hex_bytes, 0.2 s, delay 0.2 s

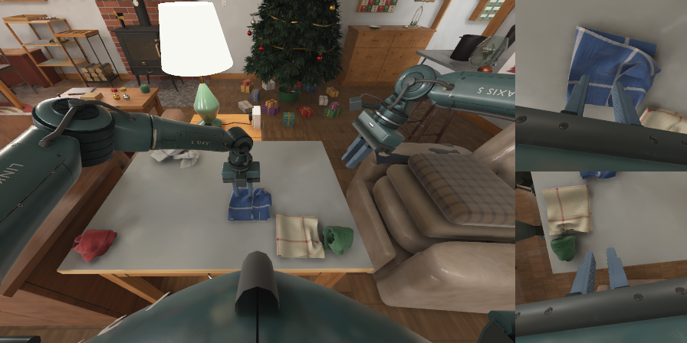R 247 339 380, -34 94 -3, -9 0 100, 18. L -47 500 401, 1 100 0, 100 -1 1, 33. Base. Head 0 45. Camera 1319, 0 71 71, 100 0 0

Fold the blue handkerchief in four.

800800800800800800D6980A7E888C800800800EE0800800800800800
